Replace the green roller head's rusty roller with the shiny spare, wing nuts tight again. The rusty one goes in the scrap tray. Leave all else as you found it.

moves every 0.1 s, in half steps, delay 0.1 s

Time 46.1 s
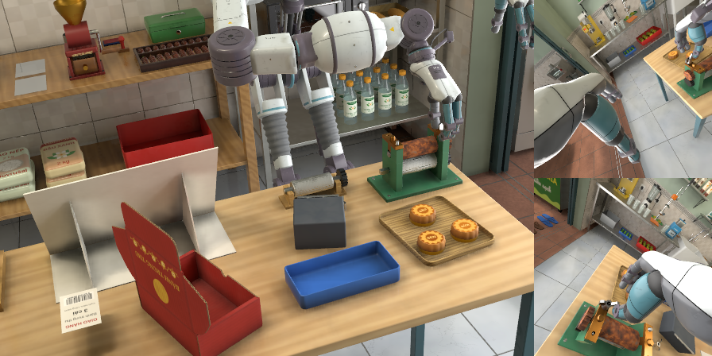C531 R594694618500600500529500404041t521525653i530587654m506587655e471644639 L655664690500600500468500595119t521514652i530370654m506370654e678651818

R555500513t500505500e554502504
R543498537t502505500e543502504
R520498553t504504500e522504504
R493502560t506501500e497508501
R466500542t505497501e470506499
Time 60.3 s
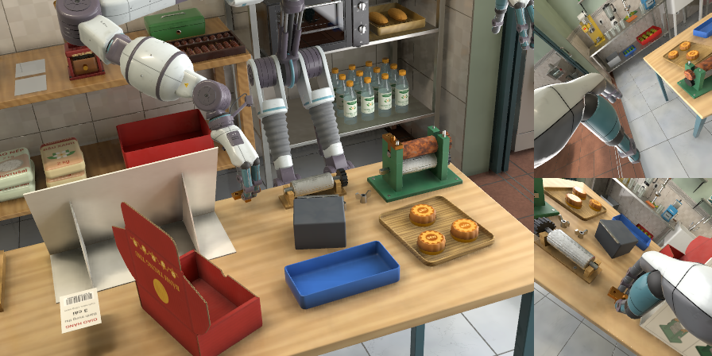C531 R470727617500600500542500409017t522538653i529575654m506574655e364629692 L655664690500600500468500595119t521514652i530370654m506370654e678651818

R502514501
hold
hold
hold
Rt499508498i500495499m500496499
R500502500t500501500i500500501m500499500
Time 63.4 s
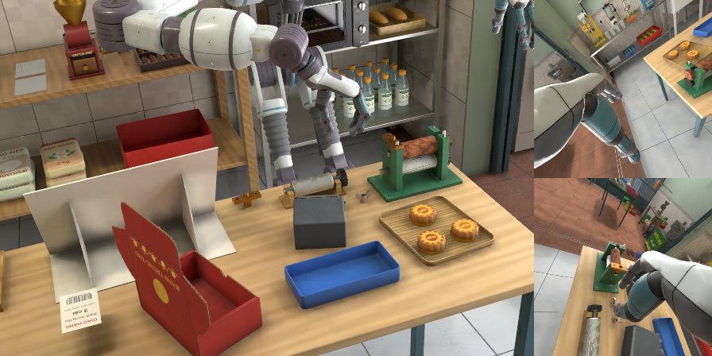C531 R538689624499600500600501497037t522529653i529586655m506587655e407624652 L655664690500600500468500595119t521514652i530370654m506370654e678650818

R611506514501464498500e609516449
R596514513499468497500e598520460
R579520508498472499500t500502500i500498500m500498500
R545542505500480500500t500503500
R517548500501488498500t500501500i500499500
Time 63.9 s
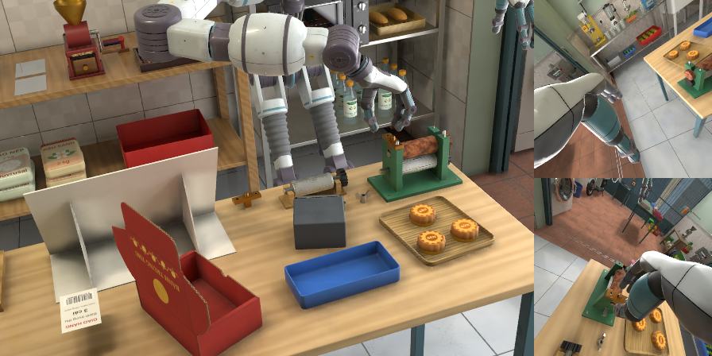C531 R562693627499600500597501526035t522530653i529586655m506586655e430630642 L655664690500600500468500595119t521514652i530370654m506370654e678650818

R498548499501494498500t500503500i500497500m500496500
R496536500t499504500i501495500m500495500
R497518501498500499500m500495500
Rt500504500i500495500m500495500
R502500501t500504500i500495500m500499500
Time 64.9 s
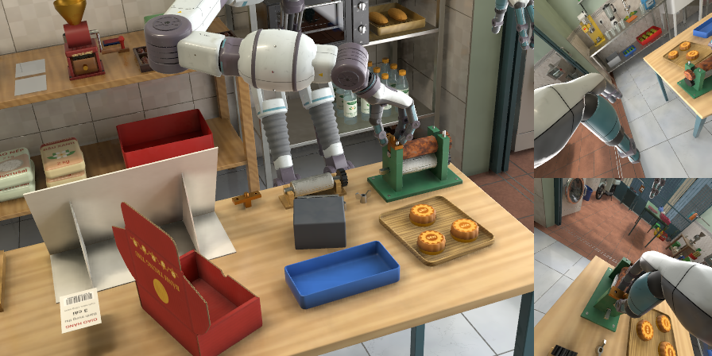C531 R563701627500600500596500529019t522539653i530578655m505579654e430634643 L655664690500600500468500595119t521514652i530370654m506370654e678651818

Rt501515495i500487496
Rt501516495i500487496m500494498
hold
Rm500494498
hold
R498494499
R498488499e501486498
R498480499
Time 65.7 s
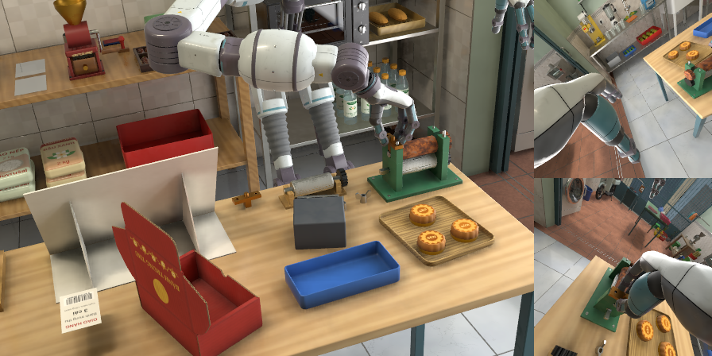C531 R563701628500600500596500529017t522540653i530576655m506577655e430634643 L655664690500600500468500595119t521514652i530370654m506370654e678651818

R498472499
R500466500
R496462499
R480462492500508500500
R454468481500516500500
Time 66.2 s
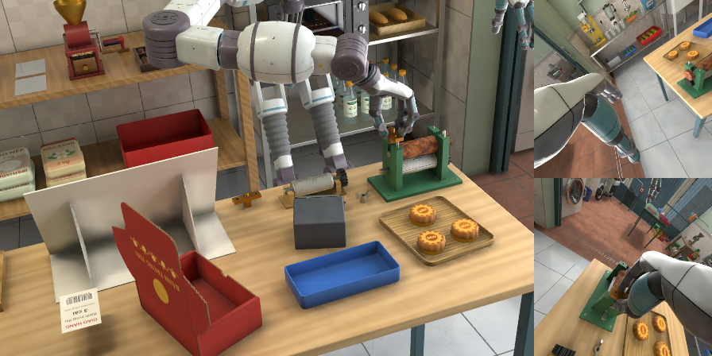C531 R562694627500600500596500529017t521539653i530576655m506577655e428630643 L655664690500600500468500595119t521514652i530370654m506370654e678651818

R420478468500528500500e422474527
R393488459500538500500e400474540
R379492453500544500500e389476550
R376496455500544500500e391486558
R377498453500546500500e397490562
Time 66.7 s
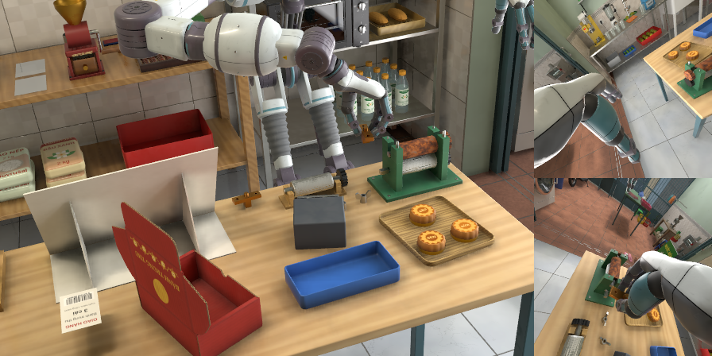C531 R539689618500600500600500500017t521539653i530576655m506577655e404625653 L655664690500600500468500595119t521514652i530370654m506370654e678651818

R377498453502546501500e406488563
R377498451500546500500e414486565
R377500453500546500500t503516495e420490565
R377502453499548502500e426492565
R377510453499550502500e433494564
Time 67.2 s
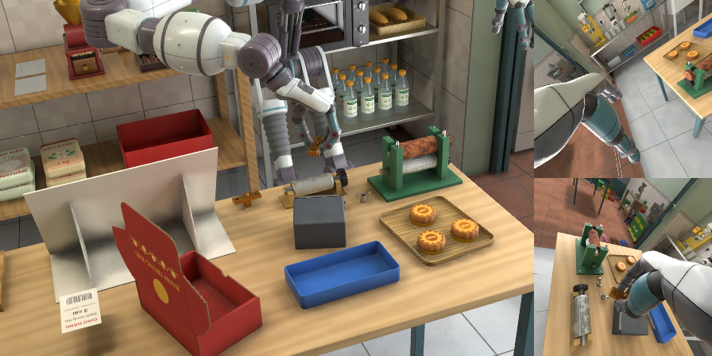C531 R509689606501600500592499461017t521539653i530576655m506577655e383622670 L655664690500600500468500595119t521514652i530370654m506370654e678651818

R381520452499552502500
R384536456500554500500
R399560462499558502500
R420582468499558502500
R455600482499550502500
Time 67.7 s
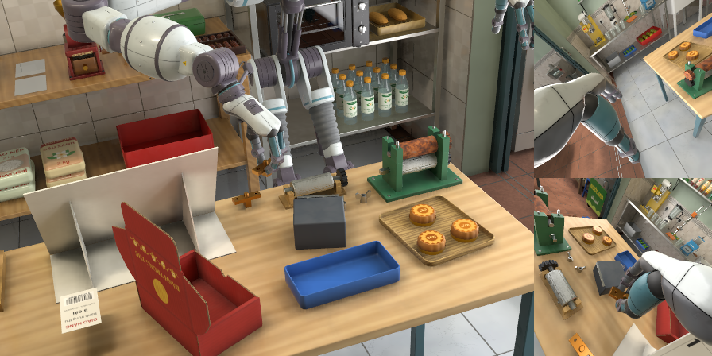C531 R480699595501600501564500423017t522539653i530576655m506577655e372625682 L655664690500600500468500595119t521514652i530370654m506370654e678651818

R483606493499542502500e514528486
R502600501497532501500e518530481
R504586501497526501500e521530480
R504570501499518502500e517528483
R504556501499512502500e517522485
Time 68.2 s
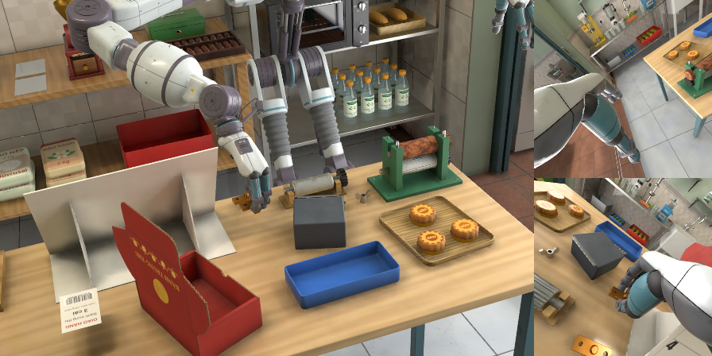C531 R476723593501600500536500407017t522539653i530576655m506577655e375632678 L655664690500600500468500595119t521514652i530370654m506370654e678651818

R502540501
R502528501
R502514501
hold
hold
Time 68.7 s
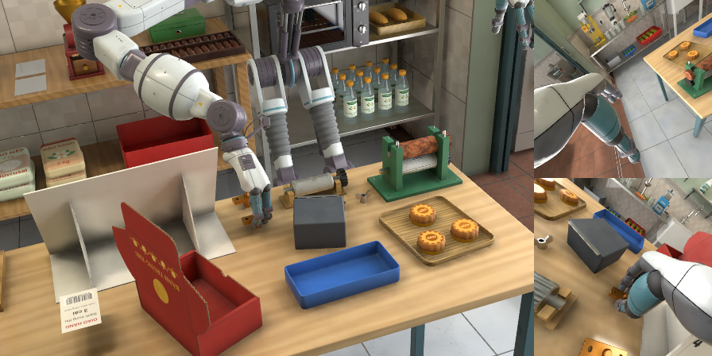C531 R477730593500600500533500406017t522539653i530576654m506577654e377634677 L655664690500600500468500595119t521514652i530370654m506370654e678651818

hold
Rt502513497i500492498m500496499
R500502500t500504499i500497499m500499499
Rt500499500i500501500m500501500
hold
Ri500501500m500501500
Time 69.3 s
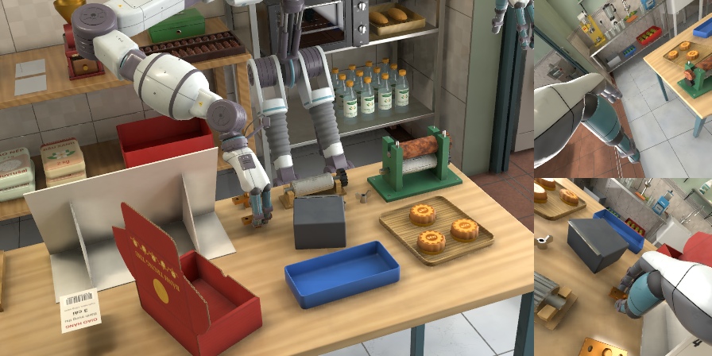C531 R477730593500600500533500406020t521537653i530577655m506578654e377634677 L655664690500600500468500595119t521514652i530370654m506370654e678651819

Rt500499500i500501500m500501500
R500496500t500497500i500503500m500503500
R500488500t500499500i500502500m500502500
R500464500t500496500i500505500m500505500
R500440500t500499500i500502500m500502500
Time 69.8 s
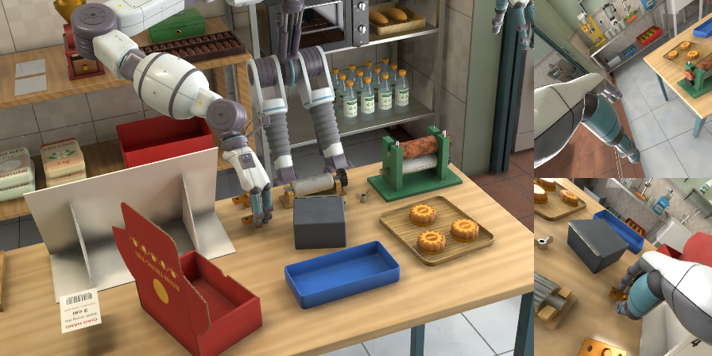C531 R477727593500600500533500406026t521535653i530581655m506581654e376633678 L655664690500600500468500595119t521514652i530370654m506370654e678651819

R500410500t500495500i500505500m500504500
R504388501t500498500i500502500m500501500e485460511
R513376505500502500500t500495500i500505500m500504500
R532380511t500498500i500501500m500502500
R568406523t500495500i500504500m500505500
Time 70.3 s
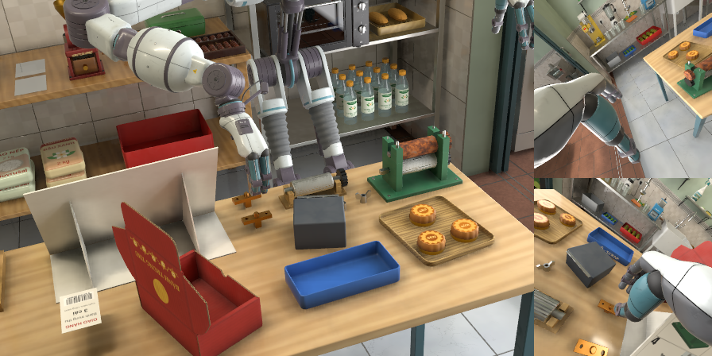C531 R479701595500600499532499405036t521530653i530586655m506586654e373625680 L655664690500600500468500595119t521514652i530370654m506370654e678651818

R599436533t500493500i500506500m500507500e543488451
R621470542502502501500t500490500i500509500m500509500e561498434
R627486544t500490500i500510500m500510500e571506429
R628500547e581512427
R628498547e587506427
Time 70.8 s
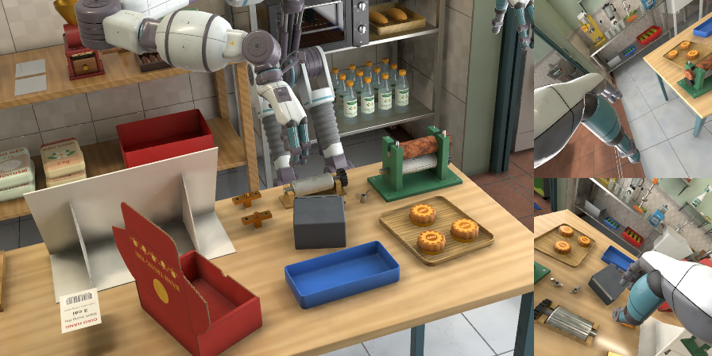C531 R507692605500600500531500405060t521518653i530598655m506598654e388625665 L655664690500600500468500595119t521514652i530370654m506370654e678650818

R625502548e597510429
R628500547500500500500e603512431
R628500547e612510435
R628500547500502500500e617512439
R628498547e619512446
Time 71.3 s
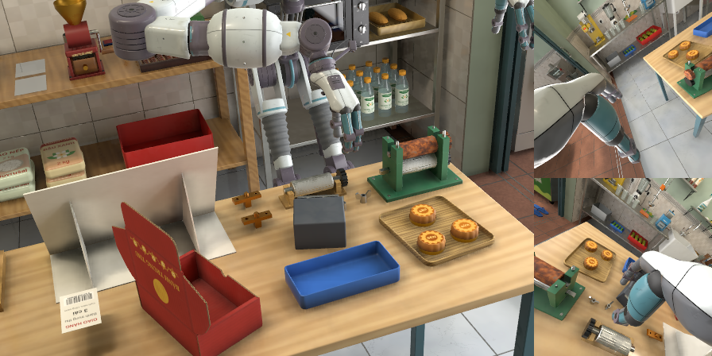C531 R539692616500600500531500405062t521517653i530599655m506599654e414628648 L655664690500600500468500595119t521514652i530370654m506370654e678650818

R625502548e624512453
R626500546e629510459
R626502546e632512467
R622508545e626516475
R610520542t500501500m500499500e618518485
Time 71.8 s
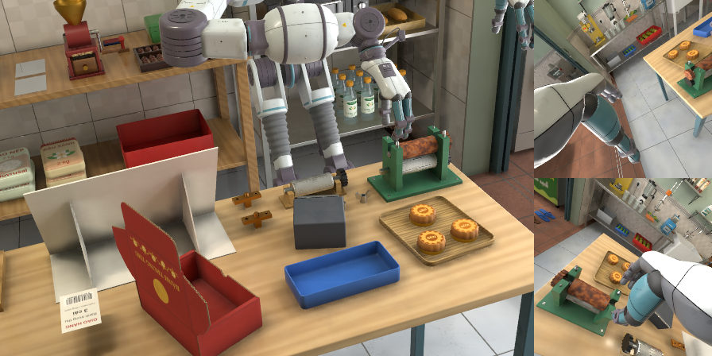C531 R570693628500600500530500405062t521517653i530599655m506599654e447631638 L655664690500600500468500595119t521514652i530370654m506370654e678650818

R576546531500502500500e582532494
R541568516t500503500i500498500m500498500e547540502
R511576504i500499500m500499500e516542504
R500568500t501509500i500495500m500498500e502536505
R498554499t500502500i500497500m500497500e498530506
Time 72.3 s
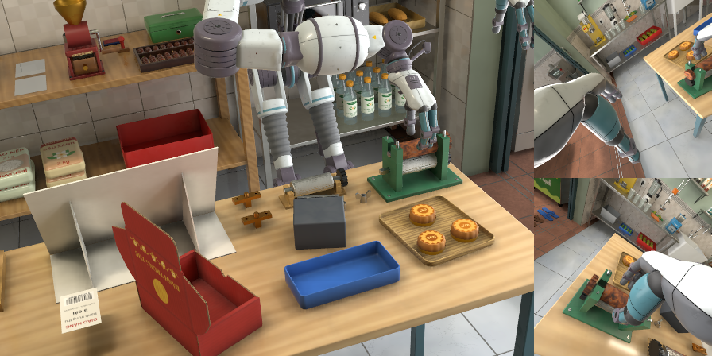C531 R581708632499600500529501404056t521521653i530597655m506597654e459640638 L655664690500600500468500595119t521514652i530370654m506370654e678651818

R500538500t500504500i500495500m500495500e498520506
R501522503t500503500i500495500m500495500e499512502
Ri500495500m500495500e500504500
R500502500t500503500i500495500m500495500
Rt500503500i500494500m500495500
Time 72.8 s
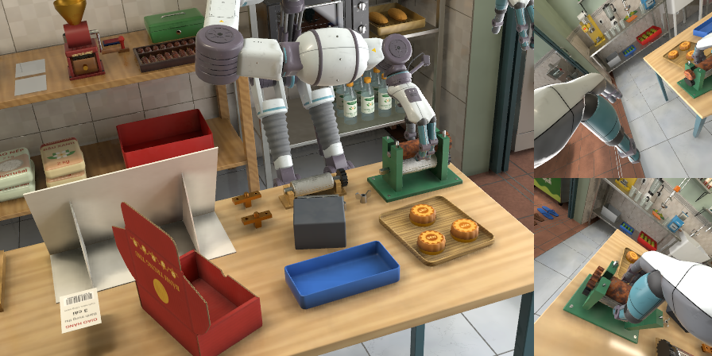C531 R581713632500600500529500404044t522526653i530590655m506590654e459642639 L655664690500600500468500595119t521514652i530370654m506370654e678651818

Rt500503500i499500500m500495500
Rt500504500i500501500m500501500
Rt500504500m500501500
Rt500504500
Rt499500500
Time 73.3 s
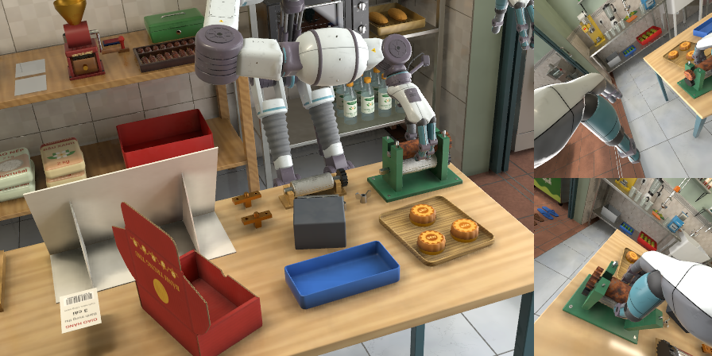C531 R581713632500600500529500404039t522531653i530589655m506590655e459642639 L655664690500600500468500595119t521514652i530370654m506370654e678651818

Rt501512497i500490498m500494498
Rt502525493i499481495m500490497
Rt503534489i499476493m501487496
hold
Rt504533488i500477493m501488496
R500496500
R500494500
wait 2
R500488500
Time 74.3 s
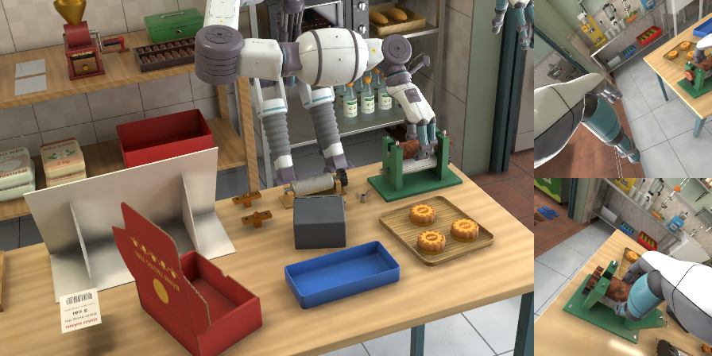C531 R581713632500600500529500404033t522533653i530586654m506587654e459642639 L655664690500600500468500595119t521514652i530370654m506370654e678651818

R500480500
R502466501
R502452501
R499440502e498468495
R497432501e496460494
R500408500e497454492
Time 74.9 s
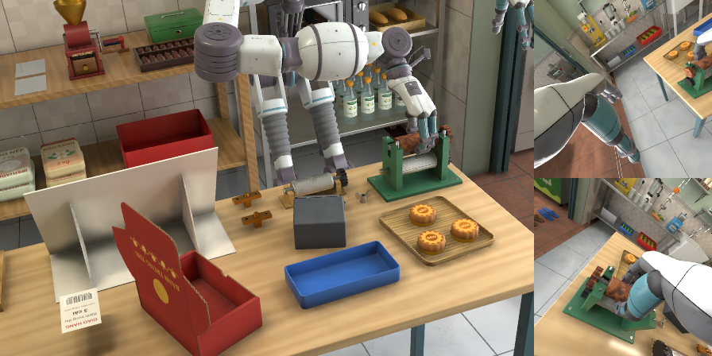C531 R581705632500600500529500404034t522533653i530586654m506587654e459637638 L655664690500600500468500595119t521514652i530370654m506370654e678651818

R497402497e494454493
R478414468e469454496
R456436433e444460501
R437460404500500500500e427470505
R430476394e425482509
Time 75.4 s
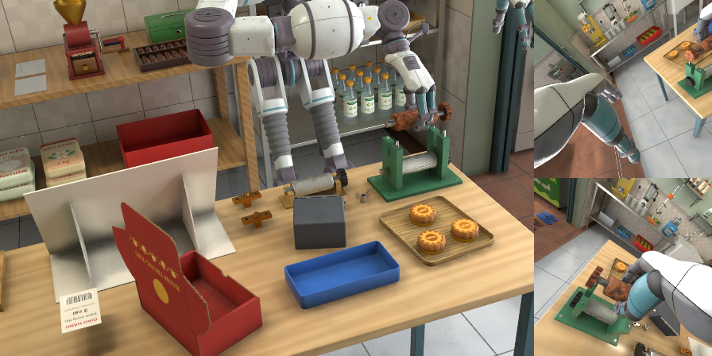C531 R576688624500600500529500404034t523533653i530586654m506587654e450628638 L655664690499600500468500595119t521514652i530370654m506370654e678651819

R429484392e426488511
R430486394e430490513
R431488397e439492512
R430490394498500499500e445494513
R430490394e452494513
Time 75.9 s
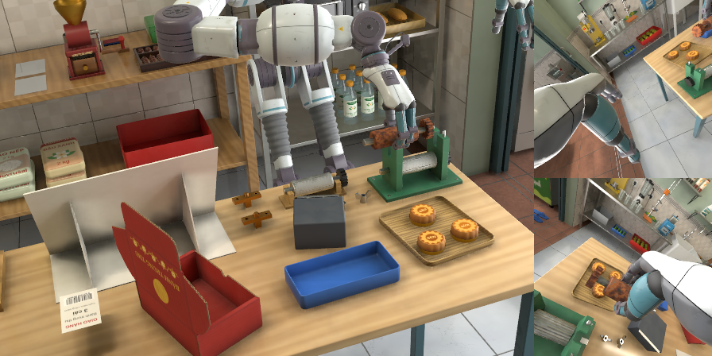C531 R559687597500600501530501405034t523533653i530586654m506587654e434627641 L655664690500600500468500595119t521514652i530370654m506370654e678651818

R430490394e461492512
R432488395498498499500e468494511
R432490395e473496509
R431490397e478498506
R430492396e485498505
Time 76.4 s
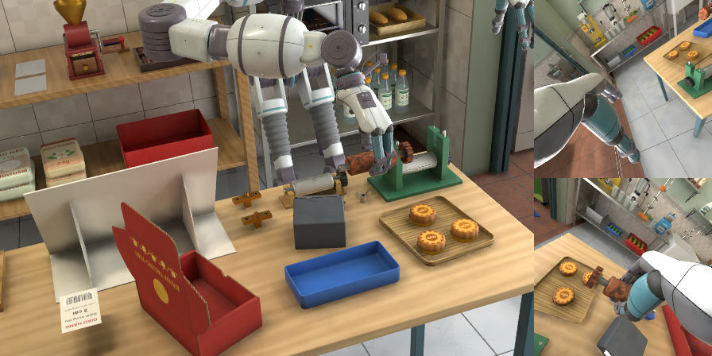C531 R542687570499600501531501405034t523533653i530586654m506587654e427626643 L655664690500600500468500595119t521514652i530370654m506370654e678651818

R432494395e492500503
R433502398e502504501
R437520404e510512497
R444534415e514518497
R462556444e514528497
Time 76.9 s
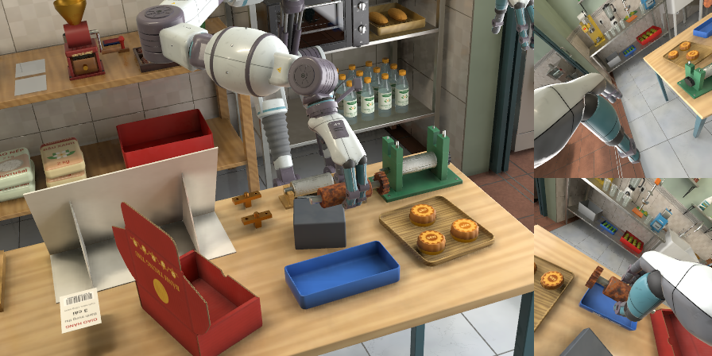C531 R525691543500600501531501405033t523533653i530586654m506587654e429629643 L655664690500600500468500595119t521514652i530370654m506370654e678651818

R481570473e511534500
R497570497e511534500
R503558503e508528501
R504542506e506520502
R501534507498498499500e504516501
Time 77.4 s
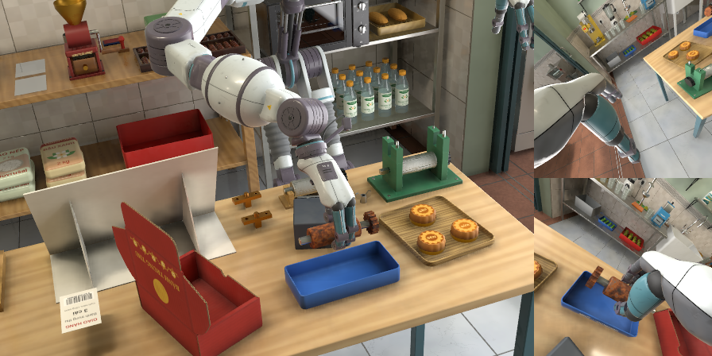C531 R521709537500600500531500405033t522533653i530586654m506587654e432637643 L655664690500600500468500595119t521514652i530370654m506370654e678651818

R500512504e500508500
R499498502e500502500
hold
hold
hold
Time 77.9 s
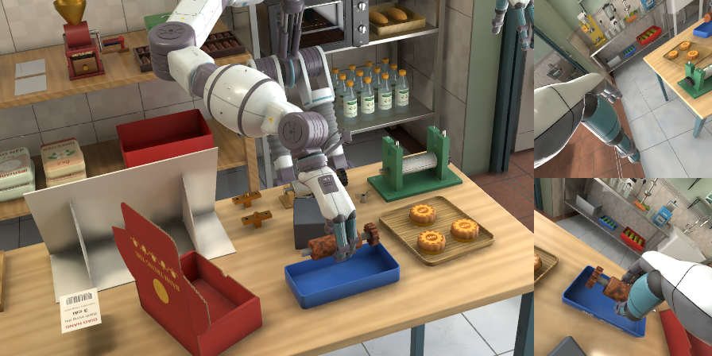C531 R521714537500600500532500405033t522533653i530586654m506587654e432639643 L655664690500600500468500595119t521514652i530370654m506370654e678651818

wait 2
Rt502533488
hold
R500486504
R500486506
hold
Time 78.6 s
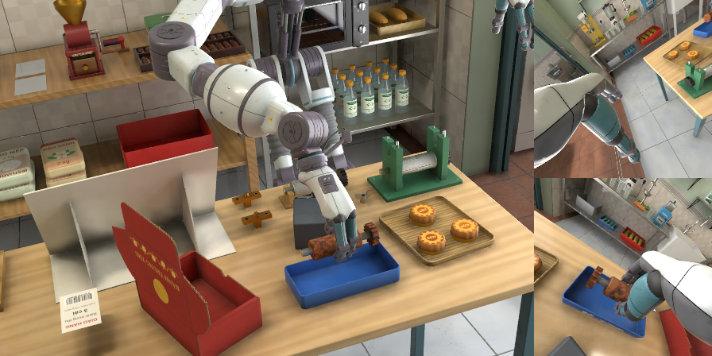C531 R521714538500600500532500405034t522533653i530586654m506587654e432639643 L655664690500600500468500595119t521514652i530370654m506370654e678651818

hold
hold
R500504500
R500522500
R502538501e512518498
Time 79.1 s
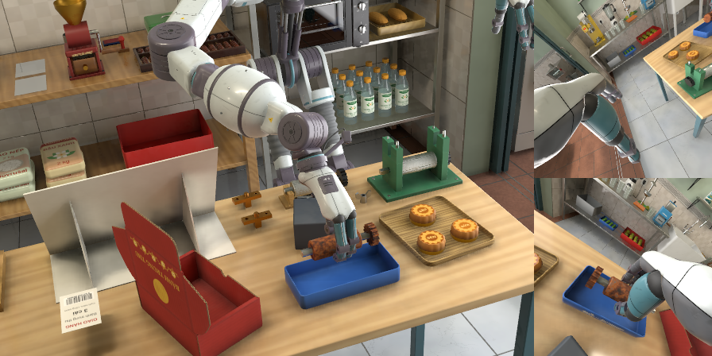C531 R521717538500600500532500405034t522533653i530586654m506587654e432640643 L655664690500600500468500595119t521514652i530370654m506370654e678651819

R502538501e512518498
R502534501e513516499
R499530502e511516500
R501518503e506510500
R499518504t502526492i499482495m500491497e504508500
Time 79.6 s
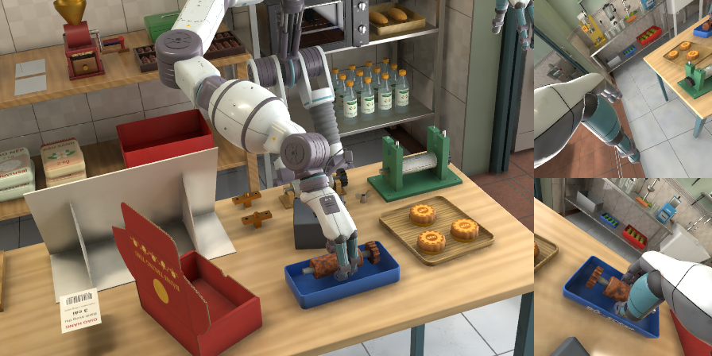C531 R521728537500600500532500405034t522533653i530586654m506587654e435645643 L655665690500600500468500595119t521514652i530370654m506370654e678651818

Rt500509498i500494499m500497499
Rt500499500i500501500m500501500
R501490503
Rm500501500
Rt500500499i500499499m500501499
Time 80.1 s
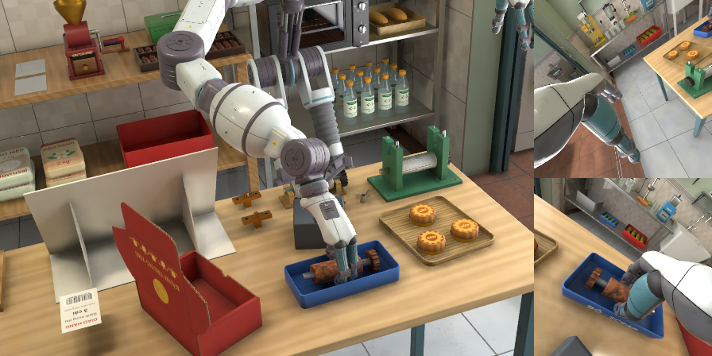C531 R521730537500600500532500405038t522531653i530590655m506588655e436646643 L655664690500600500468500595119t521514652i530370654m506370654e678651818

Rt500498500i500501500m500504499
Rt500496499m500505498
Rt500495499i500501499m500505498
Ri500500499m500506498
Rt500495500m500506500
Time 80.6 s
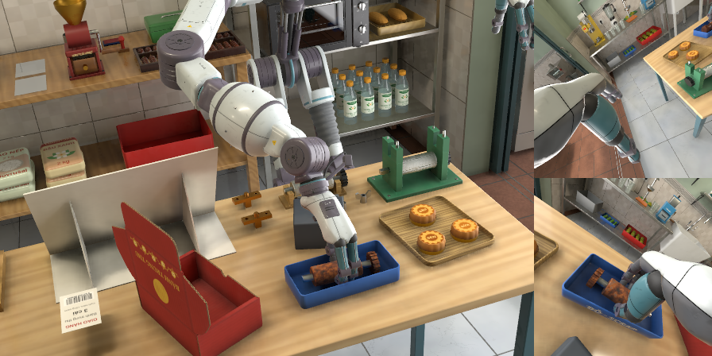C531 R521728537501600500531499405042t522529652i531592654m506591653e436645643 L655664690500600500468500595119t521514652i530370654m506370654e678651819

R499504502t499496501i499501500m500504501
Rt500503500i499497500m500500501
Rt500509499i499493500m500498501
Rt501513498i500490499m500496500
Rt501508499i500493499m500498500
R499502502t500503500i500497500m500499500
R499498502t500499500i500501500m500501500
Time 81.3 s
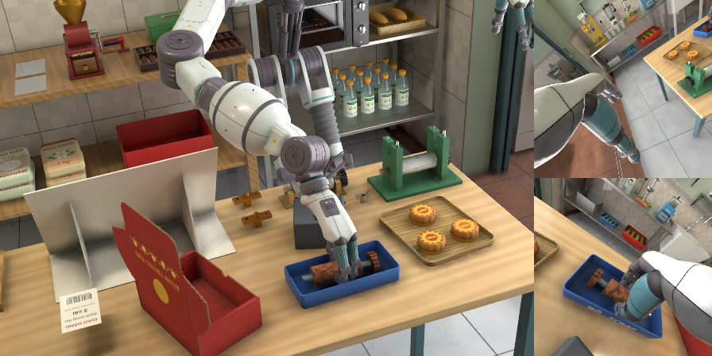C531 R521728537501600500532499405039t522532652i530592654m506590654e436645643 L655664690500600500468500595119t521514652i530370654m506370654e678651819

R497492501i500500499
R498482499i500500499
R500472500i500499500m500499500
R500464500
R500456500t500493500i500503500m500504500
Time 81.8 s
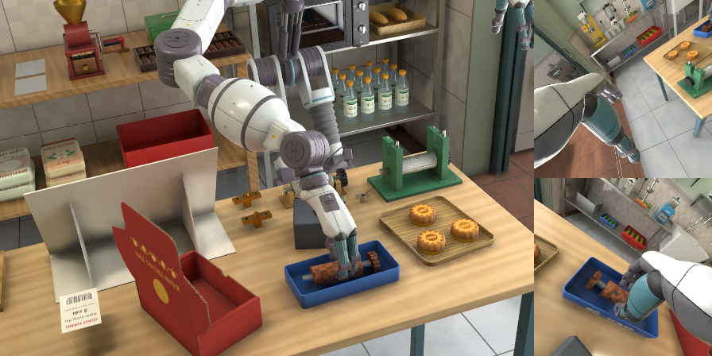C531 R521724538500600500532500405040t522531652i530592654m506591654e434643643 L655664690500600500468500595119t521514652i530370654m506370654e678651819

R500442500t500490501i500504501m500505501
R499434513t500493501i500502501m500503501e477464499
R497428535t500493500i500504500m500504500
R492438568500502500500t500496500i500502500m500503500
R488460599t500496500
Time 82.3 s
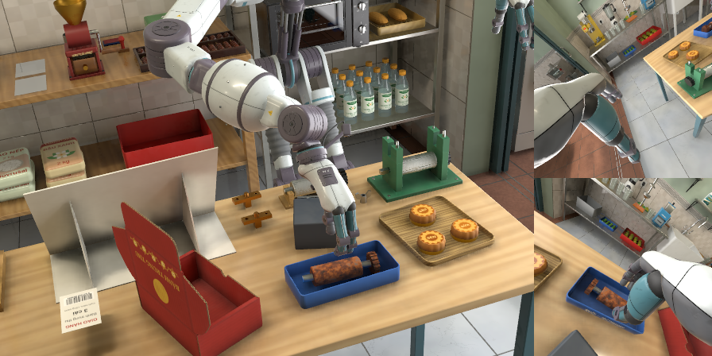C531 R521708544500600499531499405057t522520653i530598655m506597654e425636645 L655664690500600500468500595119t521514652i530370654m506370654e678651818

R487484620e419486530
R487494628e425488532
R489496629e431490533
R489498629e437496533
R487502628e444498532
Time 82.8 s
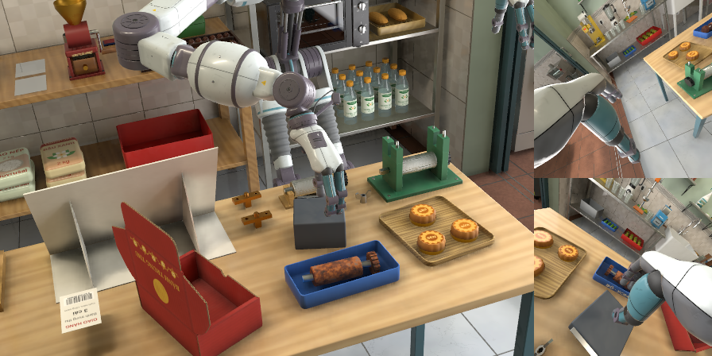C531 R518706575501600498531498405059t521518653i530598655m506598655e406634653 L655664690499600500468500595119t521514652i530370654m506370654e678651818

R487502628504502501500e449498531
R486502626
R488504627
R489506618
R491508608e470502522
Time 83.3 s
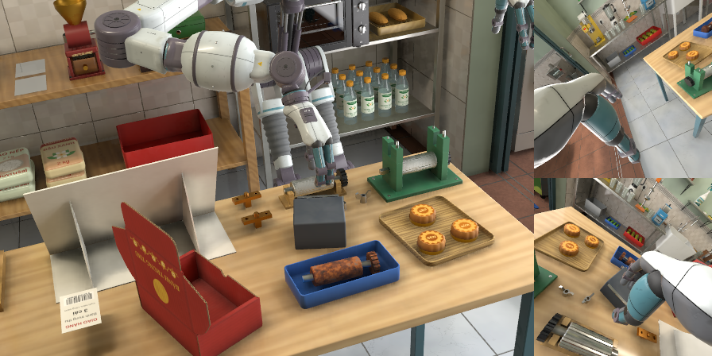C531 R514706606500600499530499405059t521518653i530598655m506598655e394635661 L655664690500600500468500595119t521514652i530370654m506370654e678651818

R491510593e478500517
R492512579e484500513
R494520558
R497528533
R500528515
